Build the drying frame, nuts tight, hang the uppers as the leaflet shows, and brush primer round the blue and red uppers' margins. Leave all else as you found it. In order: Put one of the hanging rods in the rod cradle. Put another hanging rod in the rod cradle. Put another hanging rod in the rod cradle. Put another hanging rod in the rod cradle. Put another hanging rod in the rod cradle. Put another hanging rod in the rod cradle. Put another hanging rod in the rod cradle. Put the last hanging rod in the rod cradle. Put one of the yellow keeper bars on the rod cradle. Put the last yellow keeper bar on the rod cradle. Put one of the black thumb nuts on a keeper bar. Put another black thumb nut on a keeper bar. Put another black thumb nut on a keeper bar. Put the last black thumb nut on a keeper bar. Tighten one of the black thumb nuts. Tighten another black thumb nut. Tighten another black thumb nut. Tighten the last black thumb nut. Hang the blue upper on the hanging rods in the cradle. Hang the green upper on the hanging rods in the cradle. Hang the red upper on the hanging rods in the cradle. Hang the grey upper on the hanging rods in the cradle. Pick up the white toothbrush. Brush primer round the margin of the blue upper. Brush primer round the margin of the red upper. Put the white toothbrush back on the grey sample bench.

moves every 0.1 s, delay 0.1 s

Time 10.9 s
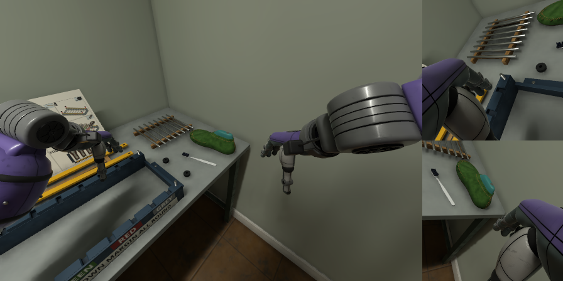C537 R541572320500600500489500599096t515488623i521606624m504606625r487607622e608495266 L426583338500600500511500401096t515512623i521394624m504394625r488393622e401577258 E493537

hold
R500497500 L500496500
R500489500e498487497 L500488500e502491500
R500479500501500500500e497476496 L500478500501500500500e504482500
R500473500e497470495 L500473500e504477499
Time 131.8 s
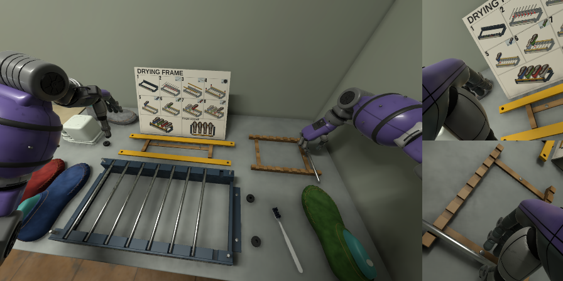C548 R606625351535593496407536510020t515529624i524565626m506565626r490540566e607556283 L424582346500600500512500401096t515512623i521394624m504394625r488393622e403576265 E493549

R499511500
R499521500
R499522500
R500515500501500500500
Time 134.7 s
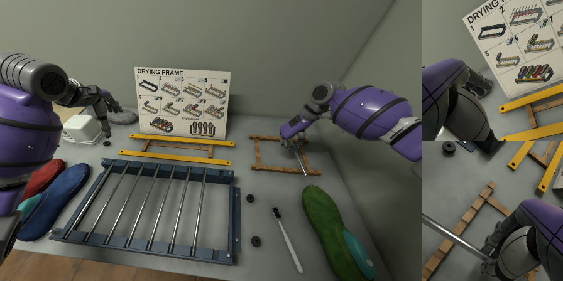C548 R579618347539592491408540503005t516536625i524556626m507556626r490542557e606556285 L424582346500600500512500401096t515512623i521394624m504394625r488393622e403576265 E493549

R445488492495497498500
R444488492495497498500
R445488492495497498500
R445487492495498499500
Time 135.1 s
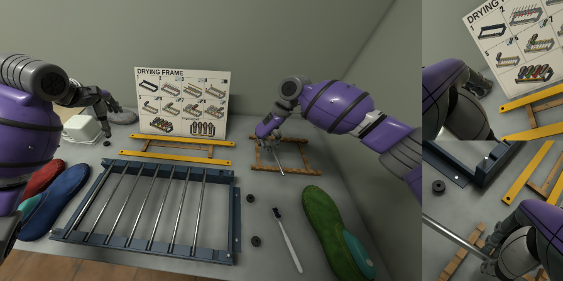C548 R555612343542590487410542496005t516536625i524556626m507556626r490542556e598558292 L424582346500600500512500401096t515512623i521394624m504394625r488393622e403576264 E493549

R444487492495498499500e469500522
R446488491495497498500
R445488490496497498500
R447490485497498499500t502516494r499501500
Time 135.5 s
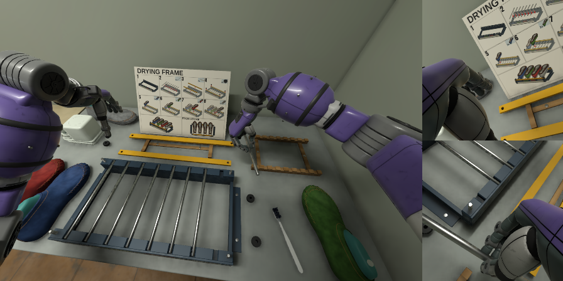C548 R532607339546587482411544489005t515536625i524556626m507556626r490542556e584558301 L424582346500600500512500401096t515512623i521394624m504394625r488393622e403576264 E493549

R451494478498499499500
R456498467500500499500
R467503457503502499500
R480509450505504500500
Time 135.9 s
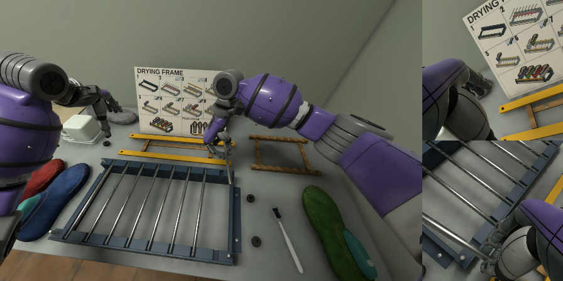C548 R512605328548586481412546488005t516536624i524556626m507556626r489543556e572560305 L424582346500600500512500401096t515512623i521394624m504394625r488393622e403576264 E493549

R490513446506506500500e515513487
R496515444507506500500e517513486
R498515445508506501500
R498517451506505501500
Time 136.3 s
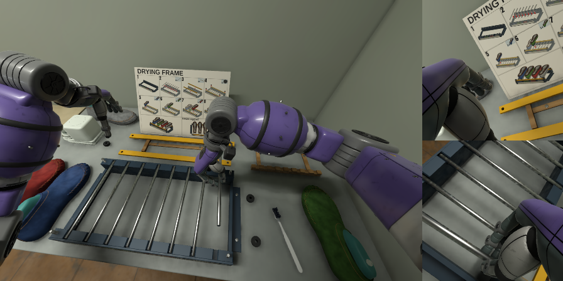C548 R507611305547587487412547500005t516536624i524556626m507556626r489543556e576567301 L424582346500600500512500401096t515512623i521394624m504394625r488393622e403576264 E493549

R499518463504504500500
R500515478503503500500
R500507491501501500500
hold
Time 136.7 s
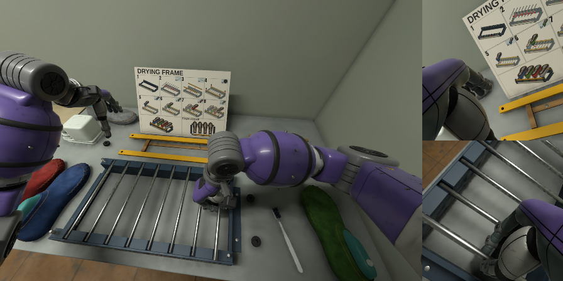C548 R507618292546588491412547508005t516536624i524556626m507556626r489543556e579573295 L424582346500600500512500401096t515512623i521394624m504394625r488393622e403576265 E493549

hold
R499508501500499500500
R499515501500498500500
R500512503
